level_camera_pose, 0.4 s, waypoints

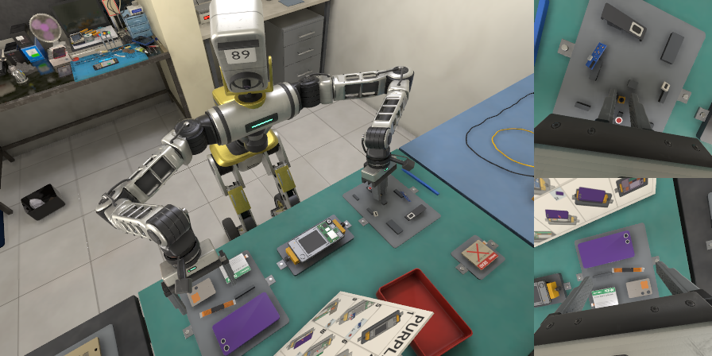R -178 630 199, 18 94 -30, -86 0 -50, 110. L 318 743 537, 20 95 -24, -77 0 -64, 23. Base. Camera 763, -5 76 64, 100 7 0
R456657300518594470414500450110 L579686384520595476423500436023 B500500500

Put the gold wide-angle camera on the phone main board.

L579686384520595476423500436009
